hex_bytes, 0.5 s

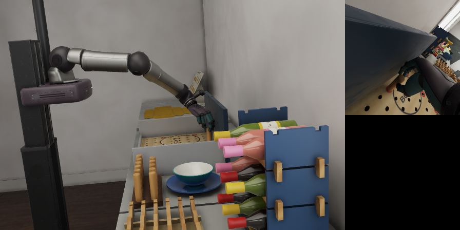R 140 420 1731, 22 97 -8, 51 -19 -84, 25, tips 15 26 124, 24 67 125, 6 65 125, -10 43 56, -22 42 51. Base. Camera 556, -2 19 98, 100 8 0

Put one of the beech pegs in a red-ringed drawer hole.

81D828737800800800B757FE80180D80180C7FF8008197FF8047F28638017EF845800800800
